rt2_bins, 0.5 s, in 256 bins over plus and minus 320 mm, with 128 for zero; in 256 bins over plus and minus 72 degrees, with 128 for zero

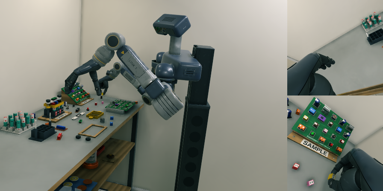R 474 -527 73, 0 0 -100, 92 -38 0, 1, tips 15 34 124, 16 58 125, 6 44 70, -10 40 62, -21 40 56. L 394 428 330, 0 0 -100, -100 0 0, 96, tips 15 12 123, 21 -106 124, 4 -106 125, -13 -107 122, -28 -104 102. Base. Camera 133 1589 650, 2 -97 -26, -100 -5 9

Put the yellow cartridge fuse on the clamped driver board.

0 104 159 136 128 128 200 255 128 128 128 128 128 128 128 128 126 128 128 127 128 128 127 128 128 128 128 128 128 0 128 128 128 128 128 128 128 128 128 128 128 128 128 128 128 128 128 128
